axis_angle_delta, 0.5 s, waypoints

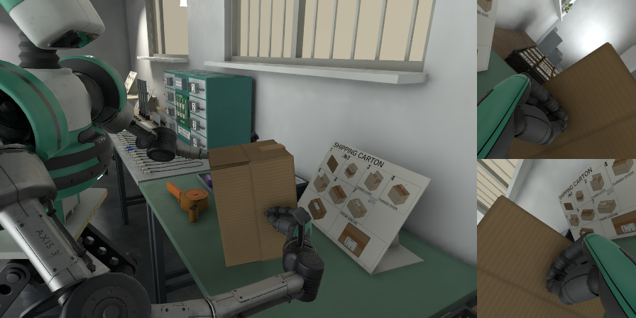R 479 2 217, -52 85 -7, 85 52 5, 0, tips 15 36 124, 21 45 122, 4 43 121, -12 48 121, -27 53 109. L 479 208 217, -55 -84 -4, -83 55 -5, 0, tips 14 -37 124, 21 -45 123, 4 -44 122, -12 -50 121, -28 -67 109. Base. Camera 323 -665 574, 10 94 -31, 99 -11 1

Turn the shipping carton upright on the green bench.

right position: 0.1 0.6 -0.2; rotation: 0.01 0.98 -0.18 20.8; thumb: -0.1 0.4 -0.1; index: 0.1 0.7 0.3; middle: -0.1 0.7 0.3; ring: 0.0 0.3 0.0; little: 0.0 0.0 0.0
left position: -0.2 -0.7 -0.2; rotation: 0.01 0.95 0.31 21.6; thumb: 0.0 -0.5 -0.2; index: 0.1 -0.5 0.2; middle: -0.1 -0.5 0.3; ring: 0.0 -0.1 0.0; little: 0.0 0.0 0.0
base: 0.0 0.0 0.0
